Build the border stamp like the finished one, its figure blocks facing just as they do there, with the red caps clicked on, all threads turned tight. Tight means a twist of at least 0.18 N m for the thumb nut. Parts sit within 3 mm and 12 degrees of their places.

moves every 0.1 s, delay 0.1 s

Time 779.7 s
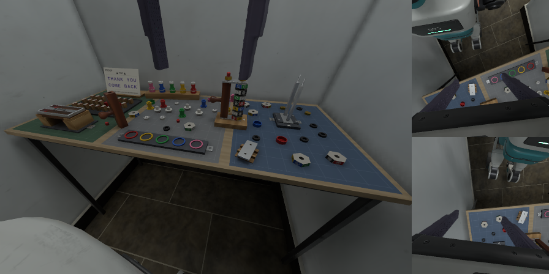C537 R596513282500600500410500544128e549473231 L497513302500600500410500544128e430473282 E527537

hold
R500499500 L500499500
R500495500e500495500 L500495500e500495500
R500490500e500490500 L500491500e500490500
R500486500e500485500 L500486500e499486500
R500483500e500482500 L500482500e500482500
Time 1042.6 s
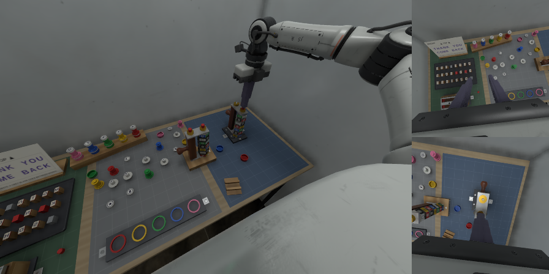C548 R541590374499600501590500543000e591523317 L389559275484593534591500543049e373521187 E475548

R500532500
R500530500
R500524500
R500516500
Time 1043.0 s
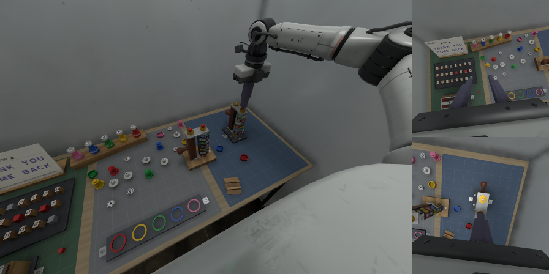C548 R541590375500600502591499542000e591524318 L389559275484592535591500543049e373521187 E475548

R500509500
R500502500
R499498500
R499496500
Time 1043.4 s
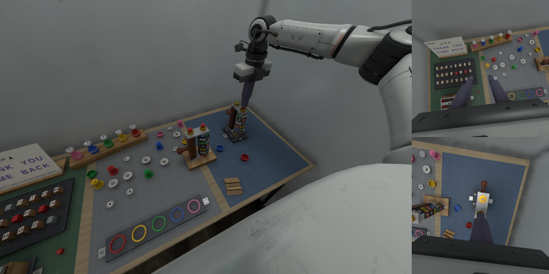C548 R541589373500600500590500543000e590523317 L389558274484593534591500543049e373520186 E475548

hold
hold
hold
R500500501500500500526
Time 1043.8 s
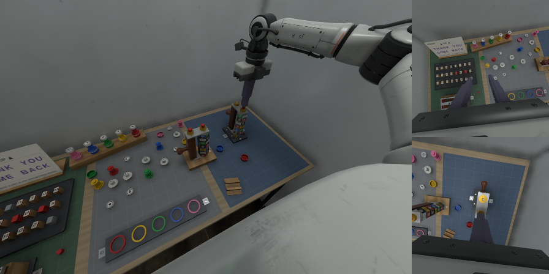C548 R541589373500600500590500543000e590523316 L389558274484593534591500543049e373520186 E475548

hold
hold
hold
hold
hold
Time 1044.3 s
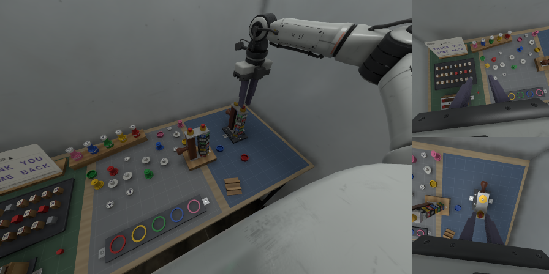C548 R541589373500600500590500543026e590523316 L389558274484593534591500543049e373520186 E475548

R500501500
R500507500
R500513500
R500510500
hold
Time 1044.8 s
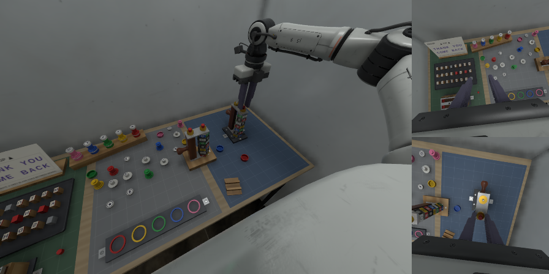C548 R541592373500600500590500543026e590524317 L389558274484593534591500543049e372520186 E475548

R500500500
hold
R500500500500500500474
hold
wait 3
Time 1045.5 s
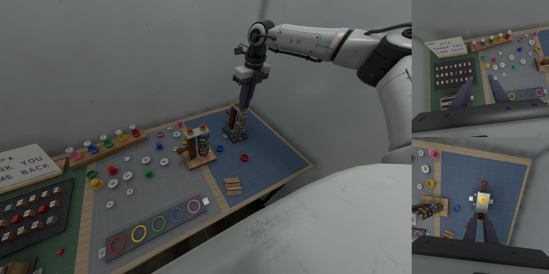C548 R541592373500600500590500543013e590524317 L389558274484593534591500543049e373520186 E475548

hold
hold
R500499500
R500498500
R500497500
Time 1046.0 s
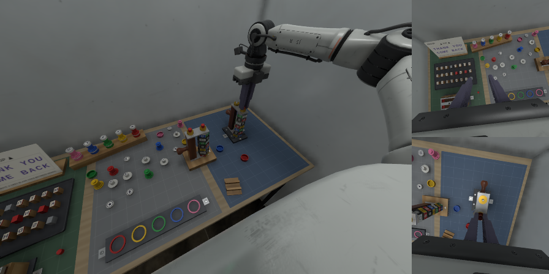C548 R541592373500600500590500543013e590524317 L389558274484593534591500543049e372520186 E475548

hold
hold
R499497500501500500513
hold
hold
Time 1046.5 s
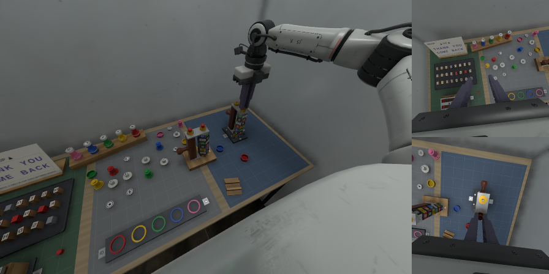C548 R541592373500600500590500543013e591524316 L389558274484593534591500543049e372520185 E475548

hold
hold
hold
R504496494
